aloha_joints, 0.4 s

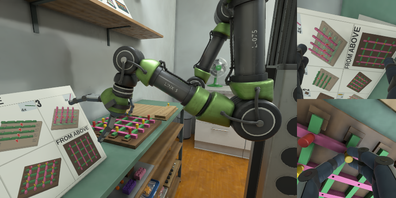R joints -8 15 91 18 -74 156, 589 -118 58, -9 1 -100, -84 -54 7, 2, tips 0 -10 146, 12 9 146, -12 9 148. L joints 12 -15 135 0 -104 0, 471 302 167, 81 17 -56, -55 -12 -83, 126, tips 0 75 145, 12 -74 147, -12 -74 147. Torso joints 663. Base. Camera 100 659 336, 40 -89 -21, -91 -41 0
[0.205, -0.268, 2.362, 0.001, -1.819, 0.003, 1.00, 0.000, 0.075, 0.145, 0.012, -0.074, 0.147, -0.012, -0.074, 0.147, -0.132, 0.257, 1.582, 0.307, -1.285, 2.716, 0.02, 0.000, -0.010, 0.146, 0.012, 0.009, 0.146, -0.012, 0.009, 0.148, 0.663, 0.000, 0.000, 0.000]

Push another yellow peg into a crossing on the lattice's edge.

[0.204, -0.267, 2.362, 0.001, -1.819, 0.003, 1.00, 0.000, 0.075, 0.145, 0.012, -0.074, 0.147, -0.012, -0.074, 0.147, -0.131, 0.255, 1.575, 0.309, -1.276, 2.712, 0.05, 0.000, -0.013, 0.146, 0.012, 0.012, 0.147, -0.012, 0.012, 0.147, 0.663, 0.000, 0.000, 0.000]
